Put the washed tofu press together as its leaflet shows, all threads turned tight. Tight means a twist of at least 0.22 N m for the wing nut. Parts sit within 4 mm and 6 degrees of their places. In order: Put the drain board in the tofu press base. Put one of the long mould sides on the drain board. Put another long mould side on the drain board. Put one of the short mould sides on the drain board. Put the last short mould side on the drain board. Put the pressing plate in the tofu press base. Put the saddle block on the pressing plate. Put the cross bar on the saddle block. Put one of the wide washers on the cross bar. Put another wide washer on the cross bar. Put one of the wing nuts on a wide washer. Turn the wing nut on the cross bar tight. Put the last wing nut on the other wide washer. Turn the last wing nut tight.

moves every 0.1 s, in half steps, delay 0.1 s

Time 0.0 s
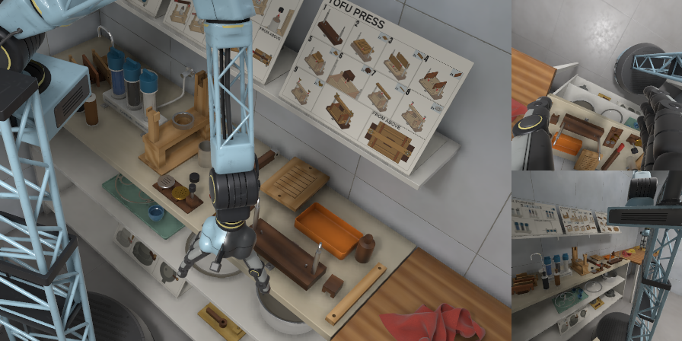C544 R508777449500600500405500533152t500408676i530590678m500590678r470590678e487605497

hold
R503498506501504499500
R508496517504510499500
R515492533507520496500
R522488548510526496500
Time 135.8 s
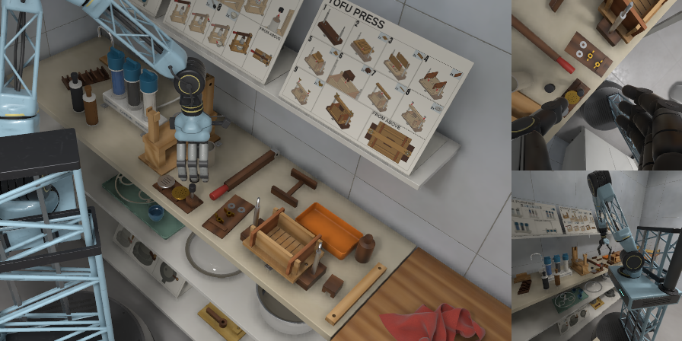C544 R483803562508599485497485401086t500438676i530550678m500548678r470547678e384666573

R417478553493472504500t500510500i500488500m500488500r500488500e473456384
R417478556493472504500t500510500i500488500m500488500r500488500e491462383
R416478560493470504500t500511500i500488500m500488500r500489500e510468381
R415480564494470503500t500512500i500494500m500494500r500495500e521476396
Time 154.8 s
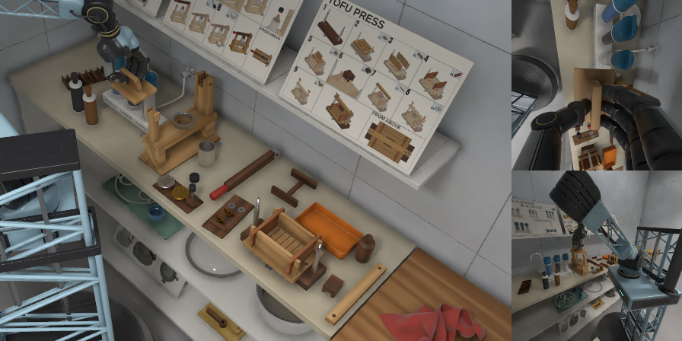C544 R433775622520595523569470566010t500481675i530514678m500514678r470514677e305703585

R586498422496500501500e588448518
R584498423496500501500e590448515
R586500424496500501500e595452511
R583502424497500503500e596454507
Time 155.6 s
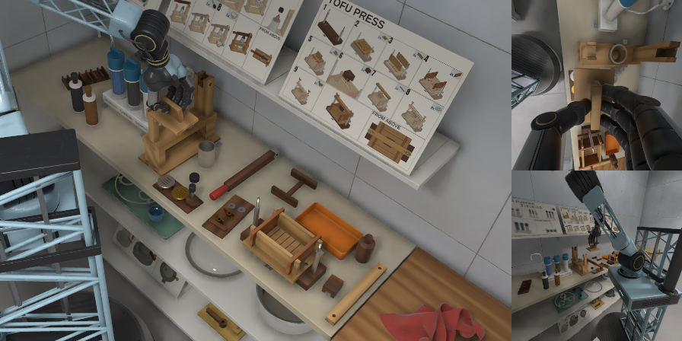C544 R467776591515597520569475568010t500481675i530514678m500514678r470514677e344682588

R584504426e605466484
R580504430497500500500e601472483
R571504436497500500500e592478482
R570504440497500500500e587476471
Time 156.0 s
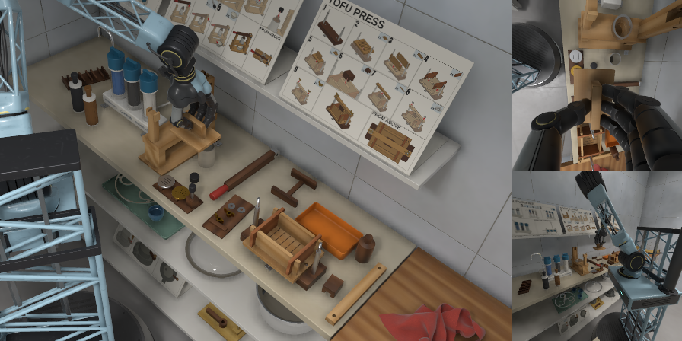C544 R484777576514597519569477569010t500481675i530514678m500514678r470514677e366674585

R566504444499500501500e582478464
R564504445499500501500
R563504447497500500500
R561506448497500500500
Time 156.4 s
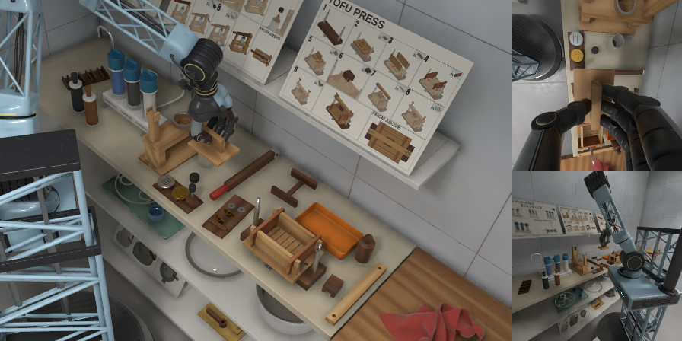C544 R497778564512598518569479569010t500481675i530514678m500514678r470514677e384670579

R561508448e576514506
R561508448499500501500e582532532
R561512451e583536530
R566514447497500500500e585530512
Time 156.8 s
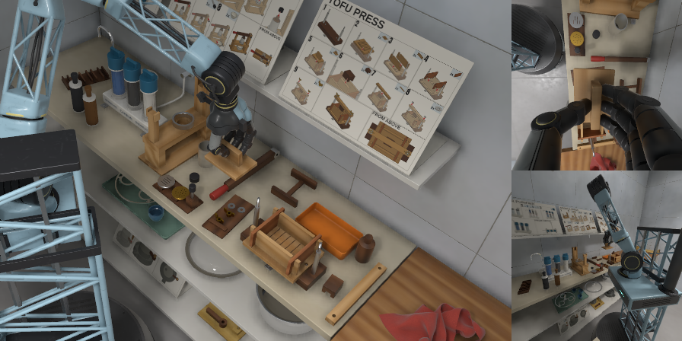C544 R510779554511598517569480570010t500481675i530514678m500514678r470514677e400673580

R567516443497500500500e586524497
R567520443e589526491
R571526444499500501500e592532488
R574532441499500501500e596538487
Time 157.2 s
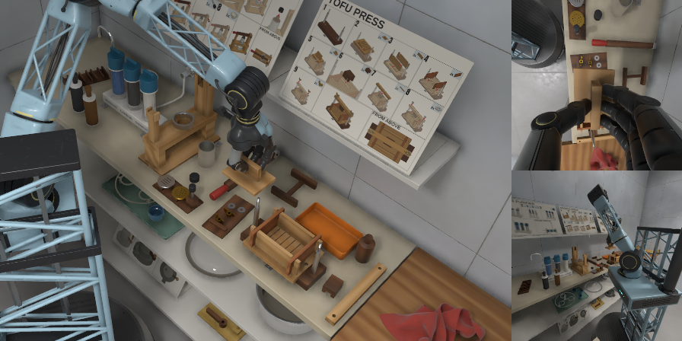C544 R523783543510598515569482570010t500481675i530514678m500514678r470514677e418679581

R577542441497498503500e602546487
R575554446e601552485
R567560454497500500500
R557564461497500500500
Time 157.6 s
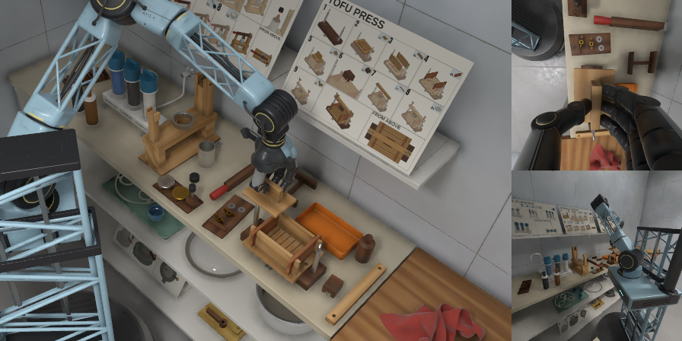C544 R539791531507599514569485571010t500481675i530514678m500514678r470514677e439688578

R550574471496500501500
R544580476e568556495
R533572485499498501500e552548499
R517550492e533532502
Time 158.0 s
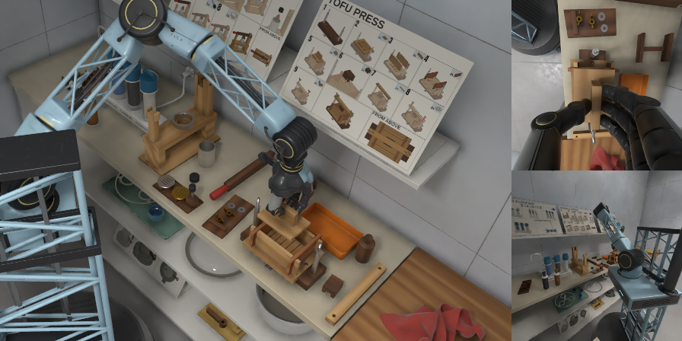C544 R550806524505599512569488572010t500481675i530514678m500514678r470514677e454699576

R506524497
hold
hold
hold
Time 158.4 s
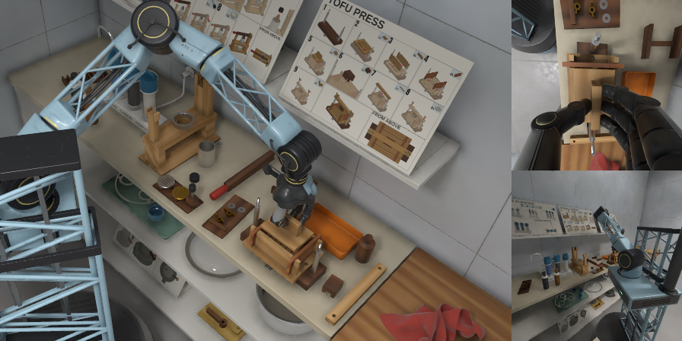C544 R552813523505599512568488572010t500481675i530514678m500514678r470514677e459703576

hold
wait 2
R501504499500500503500
R503510500
R503516500500500503500
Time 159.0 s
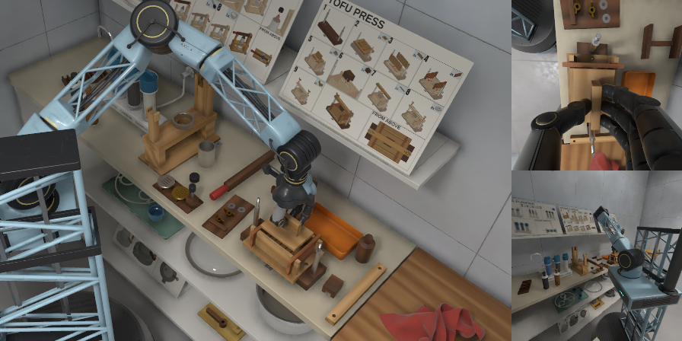C544 R552813523504599512568488572010t500481675i530514678m500514678r470514677e459703576

R500516500
R499518499
R500524500
R500530500
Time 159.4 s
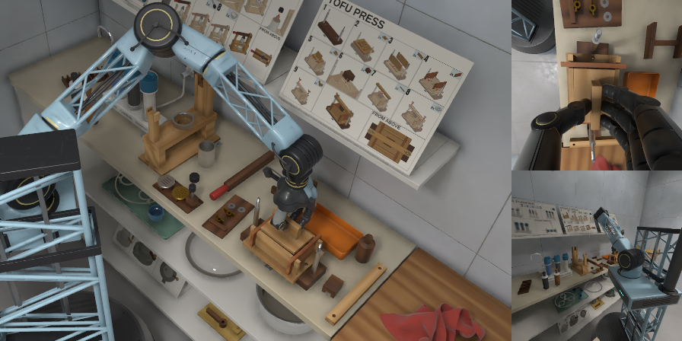C544 R552817523503599512568489572010t500481675i530514678m500514678r470514677e461705575

R500534500
R499536499500500500500e514522503
R497538500
R499536501
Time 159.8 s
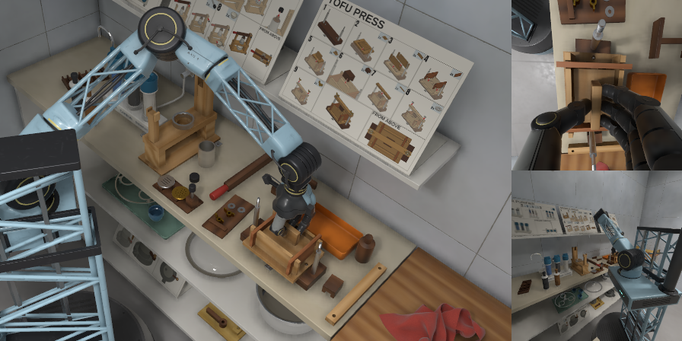C544 R552824523503599512568489572010t500481675i530514678m500514678r470514677e463708576

R500530500
R501518499
hold
hold
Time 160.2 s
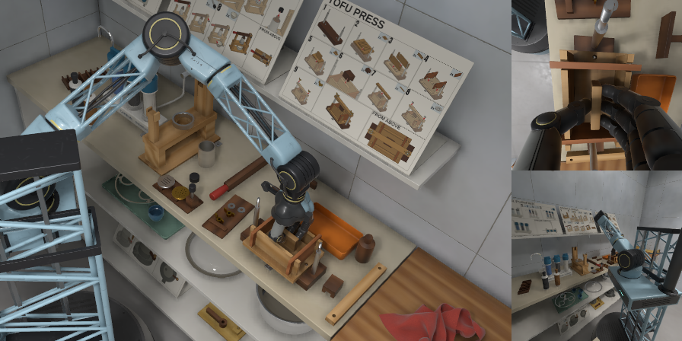C544 R552830523503599512568489572010t500481675i530514678m500514678r470514677e465711576

R499502501t500515494i500491497m500492497r500492497
Rt500505498i500497499m500497499r500497499
Rt500499500i500501500m500501500r500501500
hold
Rt500499500i500501500m500501500r500501500
R500502500i500501500m500501500r500501500
Rt500497500i500503500m500503500r500503500
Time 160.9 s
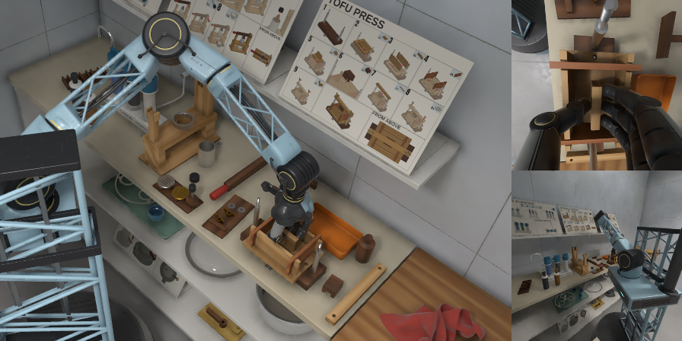C544 R552830523503599512568489572014t500478676i530516678m500516678r470516677e465711576

Rt500496500i500504500m500504500r500504500
Rt500495500
Rt500498500i500504500m500504500r500503500
R500496500i500503500m500503500r500502500
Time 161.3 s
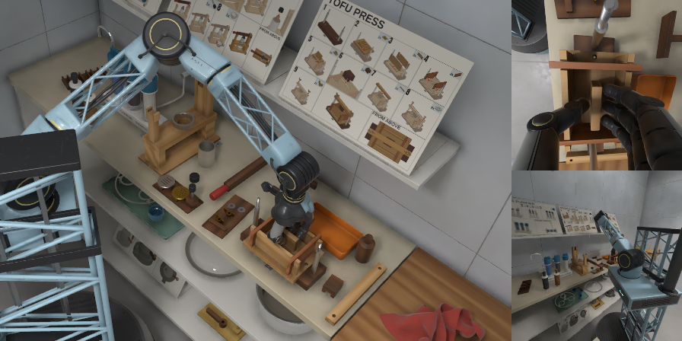C544 R552830523503599512568489572021t500475676i530519678m500520678r470520677e465711576

R500480500t500501500
R500462500r500501500
R507454496500504500500i500501500e492488500
R521456490499512501500t500499500i500502500m500502500r500503501
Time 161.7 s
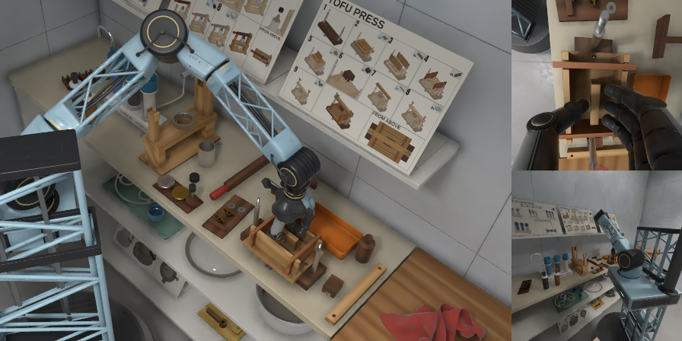C544 R552825523503599512568489572023t500475676i530522678m500522678r470521677e464709575

R548460475499528501500t500497500i500504500m500504500r500504501
R568462458496544501500t500498500i500502500m500502500r500503500
R577470441494558500500t500496500i500504500m500504500r500505500e547546479
R571480436494568500500t500499500i500501500m500501500r500502500e550554479
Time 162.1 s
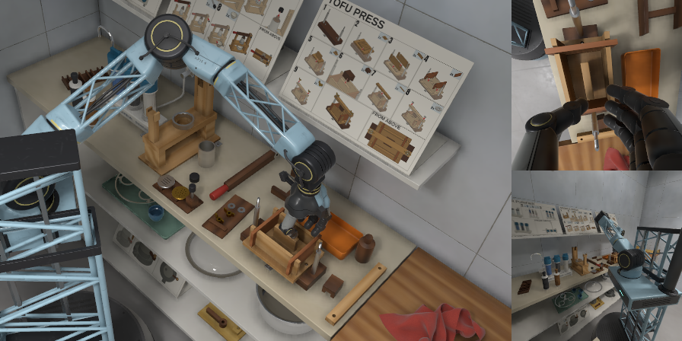C544 R563817517504600509583492555028t500473676i530525678m500525678r470524678e467712573

R557492427494576500500t500496500i500504500m500504500r500504500e548556478
R545498425494578500500t500498500i500501500m500501500r500501500e544552476
R536504428494576500500t500495500i500505500m500505500r500504500e541552476
R530506434496576501500t500499500i500501500m500501500r500501500e538550473
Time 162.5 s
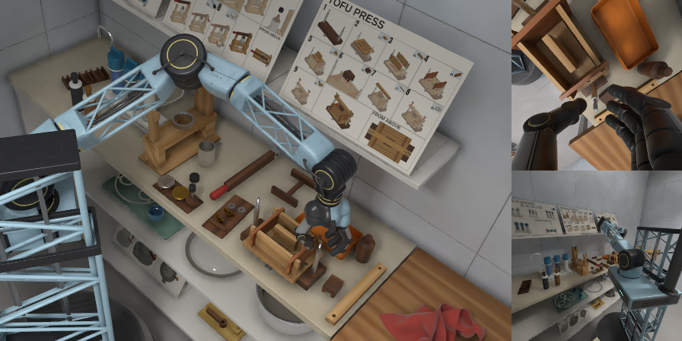C544 R574815503506600502600494506034t500470676i530528678m500527678r470528678e477723569

R530508437496576501500t500496500i500504500m500504500r500504500e538550471
R530510442496578501500t500499500i500501500m500501500r500501500e538552468
R530510448496578501500t500495500i500504500m500505500r500505500e536550465
R527514456497578503500t500499500i500501500m500501500r500501500e531548464
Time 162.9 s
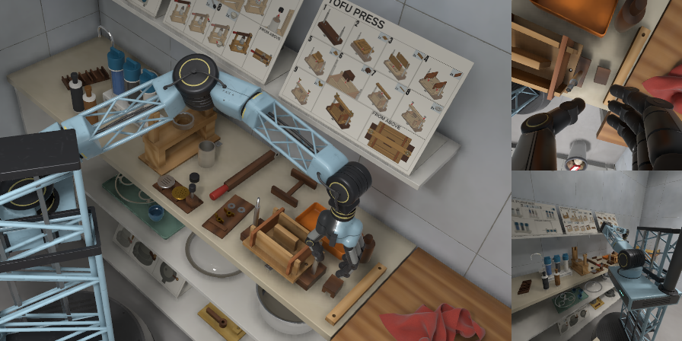C544 R580817490503600496589496454039t500467676i530531678m500531678r470531678e485733563

R523514466499576501500t500496500i500504500m500504500r500504500e529544466
R519520479499574501500t500494500i500507500m500506500r500506500e524546473
R516526493499574501500t500490500i500510500m500510500r500509500e520544480
R513530502497576503500t500491500i500509500r500509500e517540483
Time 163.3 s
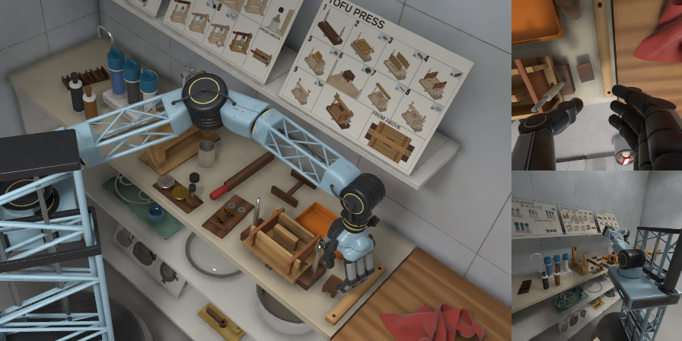C544 R585821484498600495553497415049t500463676i530536678m500536679r470536678e491743556

R511536514497578503500e516542490
R508540523500580503500r500503500e511542494
R505544528500582503500e510540496
R503546528500582503500e507536499
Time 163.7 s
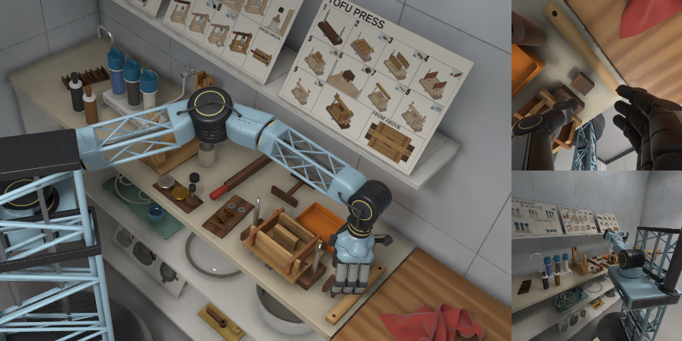C544 R587828487492600496501496400063t500456676i530543678m500542678r470543678e495752553

R501550533500578503500e507536501
R501552533501574501500e506532503
R500548525501558501500e503526503
R500540517501538501500e501522501
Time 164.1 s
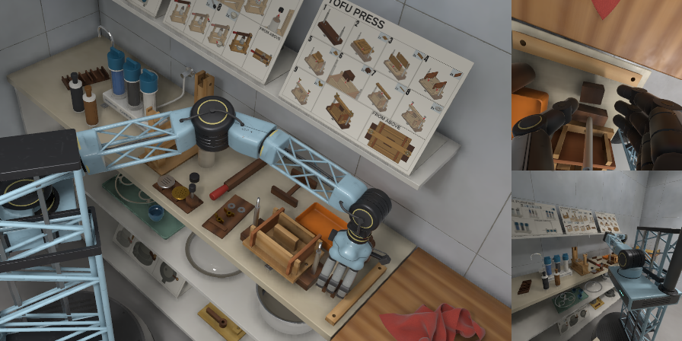C544 R587838494489599501449496414063t500455676i530543678m500542678r470543678e496759553

R500522508501518501500
hold
hold
hold
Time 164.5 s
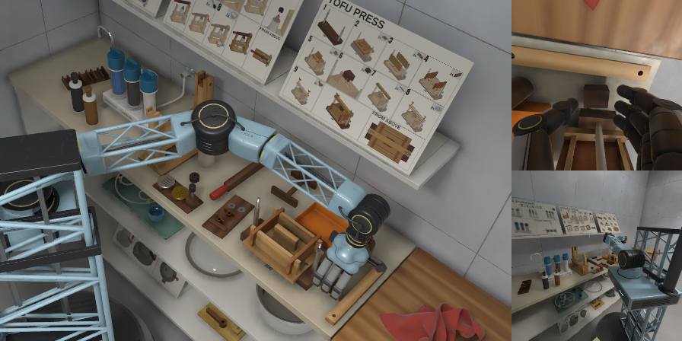C544 R587842495489599503439496421063t500455676i530543678m500542678r470543678e496762553

hold
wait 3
R499512499501498499500
R499524499
R499528499
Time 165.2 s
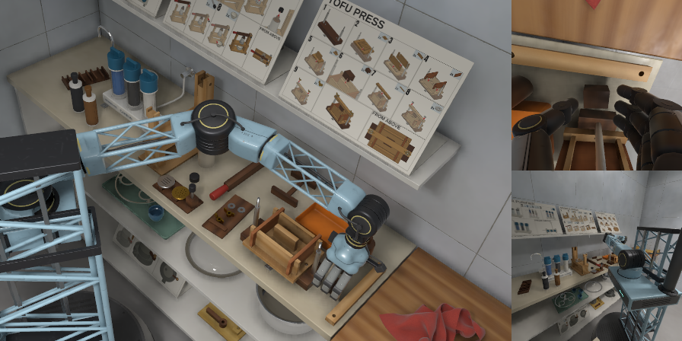C544 R587844495489599504440497420063t500455676i530543678m500542678r470543678e496762553

R500522500
hold
R499504501
hold
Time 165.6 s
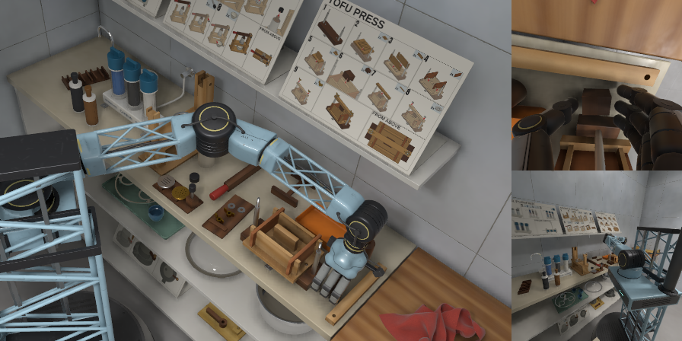C544 R587847495489599504440497420063t500455676i530543678m500542678r470543678e497764553

Rt500504500i500496500m500496500r500496500
Rt500507500i500493500m500493500r500493500
Rt500510500i500490500m500489500r500490500
Rt500511500i500489500m500494500r500489500
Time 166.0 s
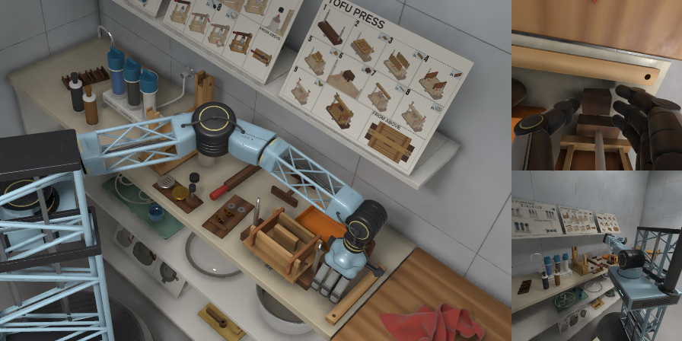C544 R587847495489599504440497420055t500459676i530539678m500538679r470539678e497764553

Rt500506499i500497499m500497499r500497499
Rt500513496i500494498m500493498r500494498
Rt500519494i500492498m500487497r500492498
Rt500517495r500493498
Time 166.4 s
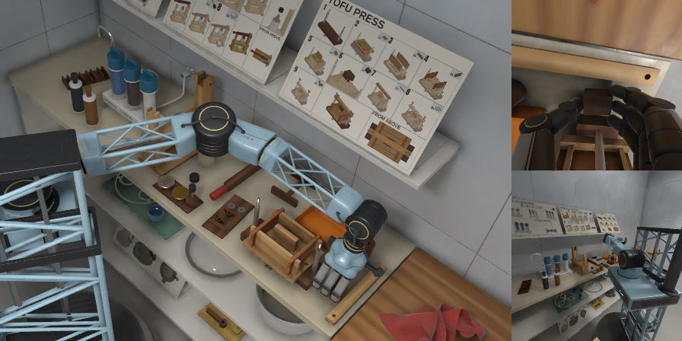C544 R587847495489599504440497420045t500467675i530531677m500535678r470531677e497764553

Rt500516496i500492499m500483496r500493499
Ri500496499m500480495
Rt500512497i500499500m500484497r500498500
Rt500510498i500501501m500486498r500501501
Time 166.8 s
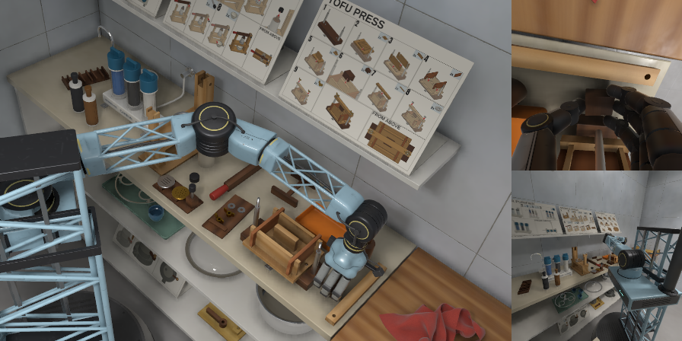C544 R587847495489599504440497420044t500470675i530525676m500537679r470523676e497764553

Rt500508498i500503501r500502501
R499496499t500506499m500487498r500503501
R499480499t500504499i500503500m500488497
R499458499500496500500m500488498r500503501e497484503
R494430497500488500500t500503500e493470507
R489412494500478500500t500504499m500488497e489454508
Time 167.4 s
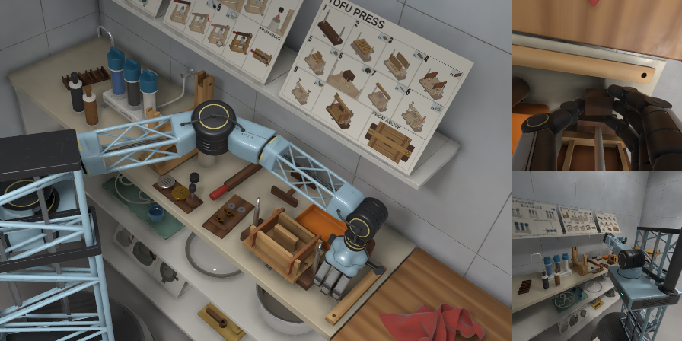C544 R587844495489599504441497419045t500469675i530527677m500537679r470526677e496762554

R483398489499466499500m500486497e487442510
R479392487497458500500t500504499i500502501m500488498r500501500e483438511
R475392491499454501500t500505499e480438514
R470396495499450501500t500507499i500501501m500488498e477440520
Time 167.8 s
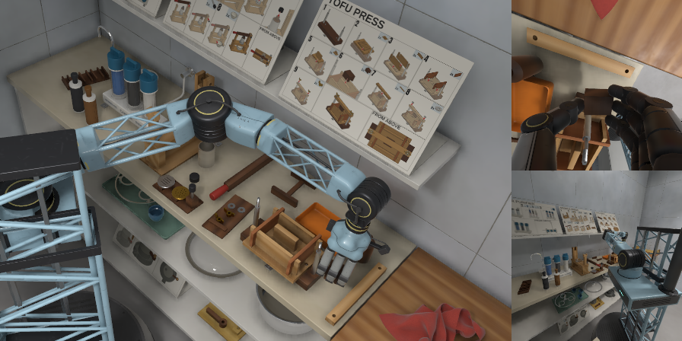C544 R584825493490599501459496409045t500467676i530528677m500536679r470527677e494751556

R462408504499448501500t500507498m500487497e470440532
R455424517499446501500m500488497e461444546
R446444533499446501500m500490498e453448563
R440464545497444500500e446456579
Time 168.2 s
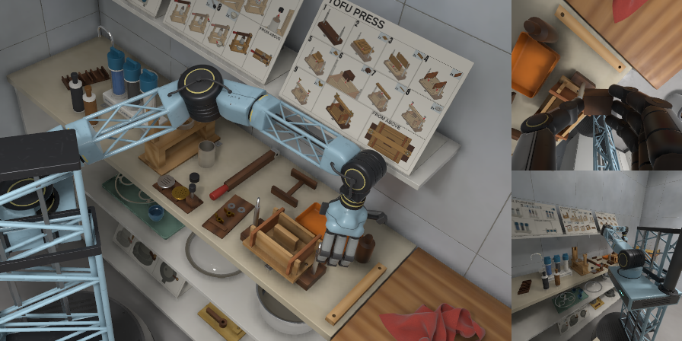C544 R576806494491600496494496400045t500467676i530528678m500535679r470528678e487739562

R436490560496442501500e438464589
R434508570496442501500e433472591
R438526577499444501500t500506499m500489498e430478588
R441538580499444501500e430484583
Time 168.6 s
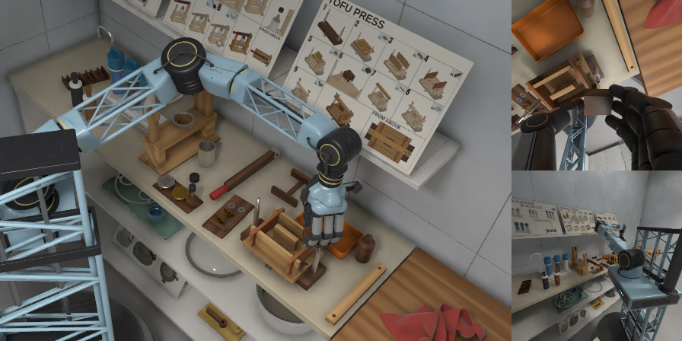C544 R564803505494599492534494406045t500467676i530529678m500536679r470528677e475731579

R447550577499446501500e433488574
R454554573497450500500e439492563
R467550552499464501500e457500545
R481540532499478501500
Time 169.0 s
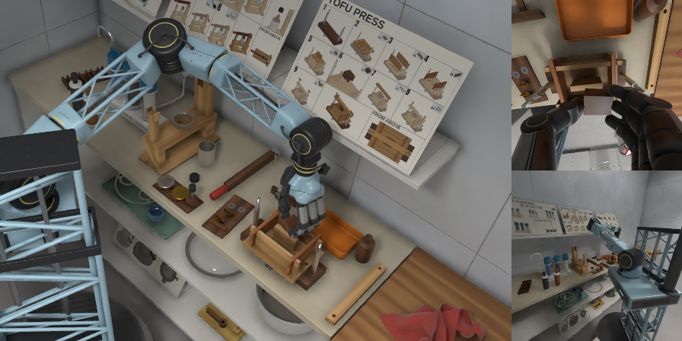C544 R554812520498599489566493425045t500467676i530528678m500535679r470528677e461728594

R493524513
Rt500504499i500501500m500490498r500501500
R497500500500500500500
hold
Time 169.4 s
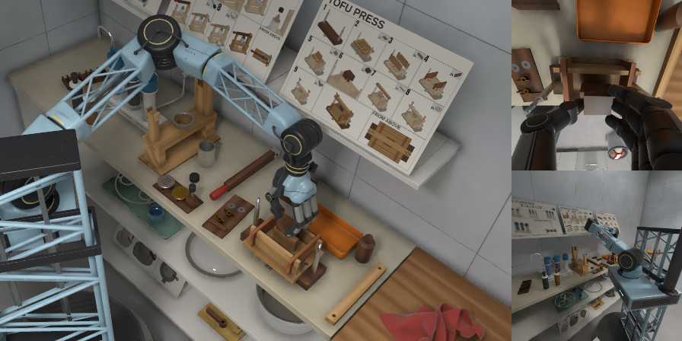C544 R551817524499599488573493432045t500467676i530528678m500535679r470528678e458728598

Rt500505499m500489497
Rt500507499i500500499m500488497r500499500
Rt500508498
hold
hold
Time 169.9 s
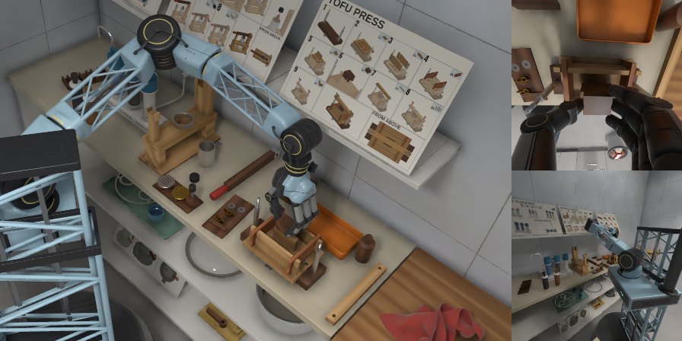C544 R551817524499599488573493432045t500466676i530528677m500535679r470528678e458728598

R501504496501500501500m500488497r500499500
R504510493503500503500
R504516493
R501518496
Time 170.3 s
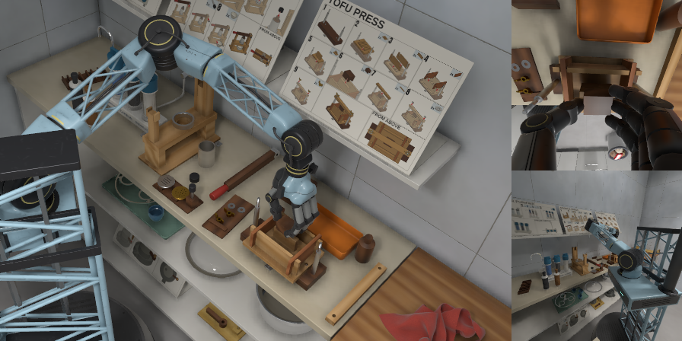C544 R551818523498599489573494432044t500466676i530528677m500535679r470527677e460729597

R500518500
R500518500
R500512500
hold
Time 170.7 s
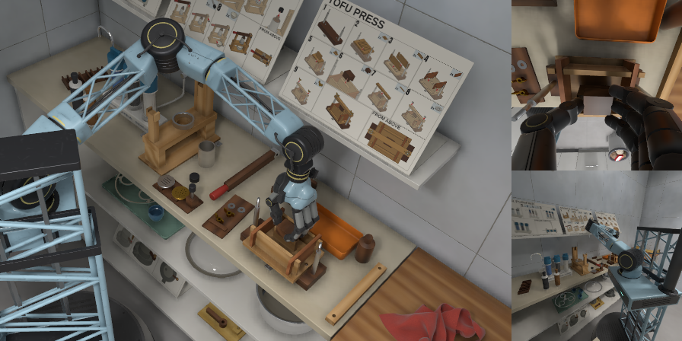C544 R552822523498599490573495432044t500466676i530528677m500535679r470527677e461730596

hold
Rt500504499m500494499
Rt500499500m500499500
Ri500501500m500501500r500501500
Rt500499500
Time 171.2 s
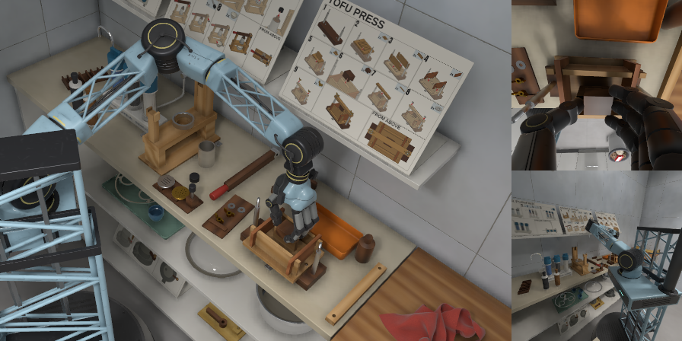C544 R552823523498599490573495432046t500466676i530529677m500536679r470527677e461730596

Rt500499500i500502500m500501500r500502500
Rt500498500i500502500m500501500r500502500
Rt500494500i500506500m500504500r500506500
Rt500490500i500509501m500507499r500511500
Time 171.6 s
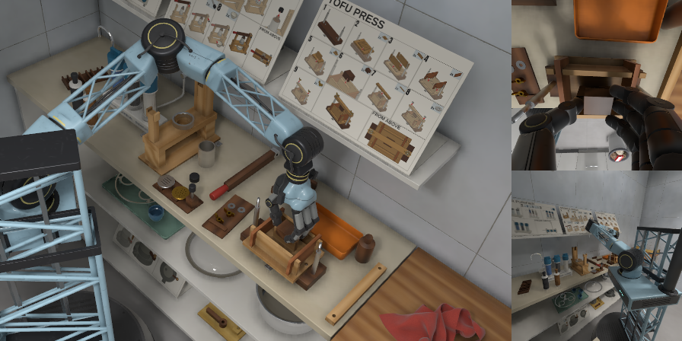C544 R552823523498599490573495432049t500465676i530530677m500537679r470528678e461730596

Rt500493500i500509501m500505499r500511500
Rm500502499
Rt500499500m500499500
Rm500498500
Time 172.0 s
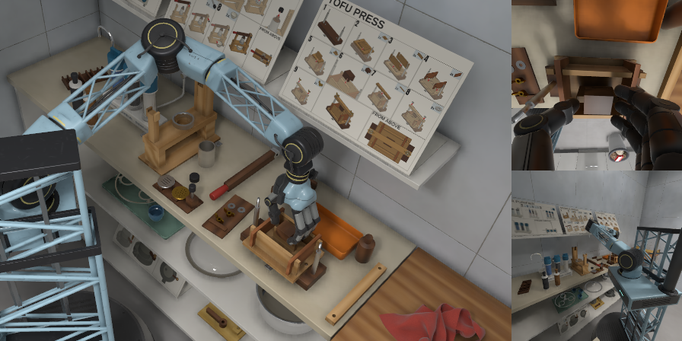C544 R552823523498599490573495432061t500457676i530539678m500543678r470539678e461730596

R499490499
R499472499e497494500
R501458499
R506454494500498500500
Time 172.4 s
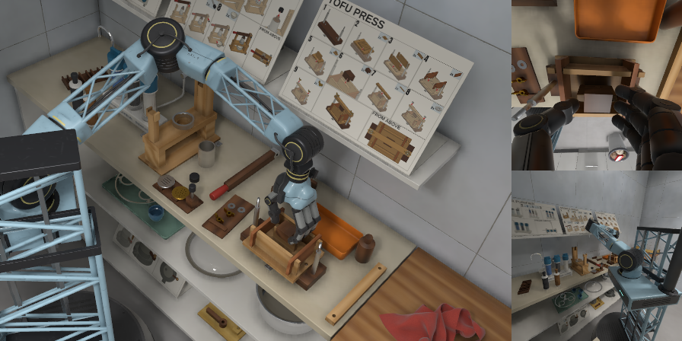C544 R551820523498599490573495432060t500457676i530540678m500541678r470540678e461729596

R517452478t500504500i500497500m500496500r500497500
R533450454503496500500t500505500i500495500m500495500r500496500
R547454434504494499500t500505500m500495500e546486438
R556464420503492497500t500505500i500495500m500495500r500496500e554496430
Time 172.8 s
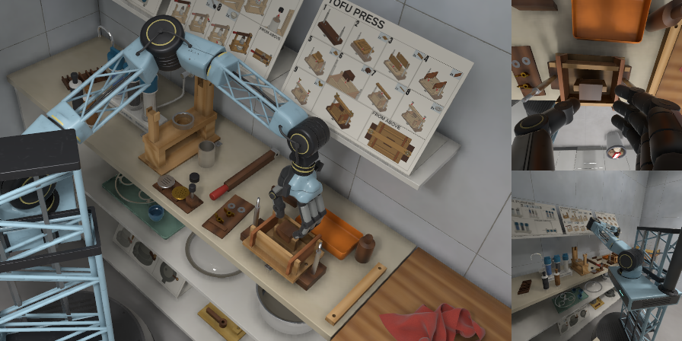C544 R555811519498599490574495433055t500459676i530538678m500538678r470539678e462725592

R559482417503492497500t500504500m500496500r500496500e559504426
R560496416503494497500t500501500i500500501m500499500r500501500e560508419
R563512419504496499500t500504499i500498500m500498499r500499500e562520417
R567526426503496497500t500502500i500499500m500499500e562532420
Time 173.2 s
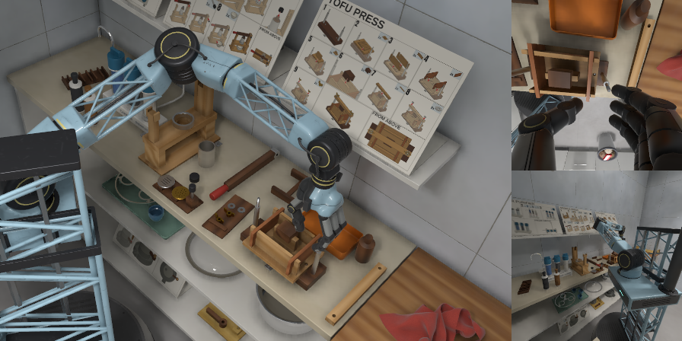C544 R567806503500600492578495437046t500464676i530534678m500534678r470535678e474725576

R571542438503498497500r500500501e557542424
R571554453504500496500t500504499i500498499m500498500r500498500e553550431
R570564468504502496500t500499500i500499500m500499500r500497500
R569570482503504494500t500499500r500497500
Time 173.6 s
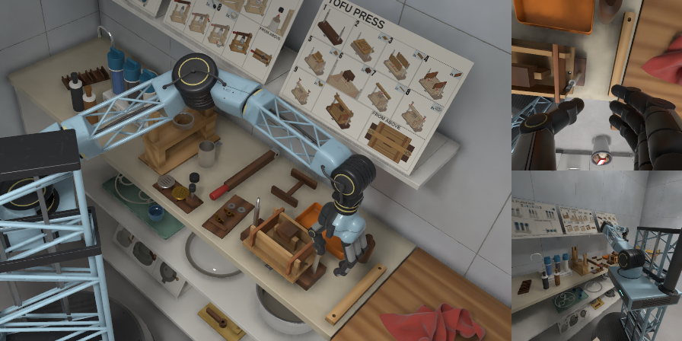C544 R581813490500600495578497438043t500466676i530533678m500533678r470535678e486734560

R568576498501506496500
R566582511501506496500
R562586518501508496500e527572468
R558588519501508493500e524570473
